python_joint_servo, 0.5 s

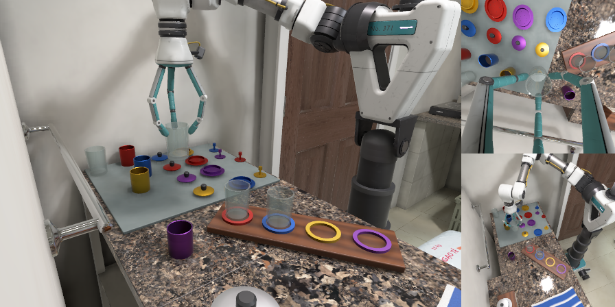R joints 123 45 -122 113 108 -75 -16, 543 -217 1113, 1 0 -100, 26 97 0, 51, tips 0 -30 199, 28 16 199, -28 17 199. Torso joints 453. Base. Camera 840 416 1310, -55 -76 -35, -81 58 1
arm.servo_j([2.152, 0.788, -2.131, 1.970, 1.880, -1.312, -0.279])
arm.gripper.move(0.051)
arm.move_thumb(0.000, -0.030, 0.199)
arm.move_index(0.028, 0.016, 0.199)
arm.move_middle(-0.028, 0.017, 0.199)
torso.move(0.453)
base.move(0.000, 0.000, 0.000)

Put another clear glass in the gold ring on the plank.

arm.servo_j([2.200, 0.609, -2.032, 2.152, 1.960, -1.253, 0.052])
arm.gripper.move(0.036)
arm.move_thumb(0.000, -0.014, 0.195)
arm.move_index(0.006, 0.003, 0.192)
arm.move_middle(-0.005, 0.004, 0.192)
